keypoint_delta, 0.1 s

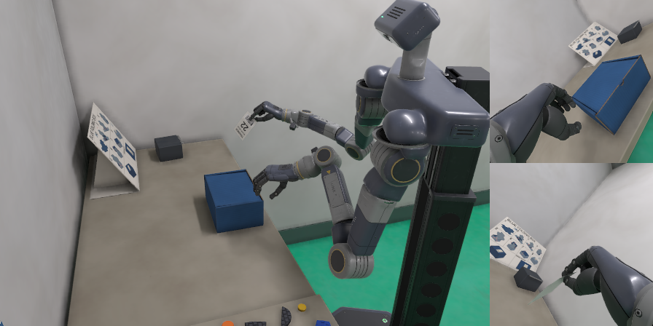R 20 642 1691, -86 48 18, -48 -87 3, 0, tips 19 42 123, 27 49 125, 6 45 62, -10 43 56, -22 42 51. L 55 679 1110, -40 91 8, 89 41 -21, 31, tips 15 -24 125, 21 -69 125, 4 -70 125, -12 -70 122, -28 -73 109. Base. Camera 816, -1 46 89, 100 2 0

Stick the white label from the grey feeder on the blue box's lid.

R500501501500500500500500501t503511496i493486493m500500500r500500500l500500500 L500500501495499501503502499t500500500i500500500m500500500r500500500l500500500 B500500500
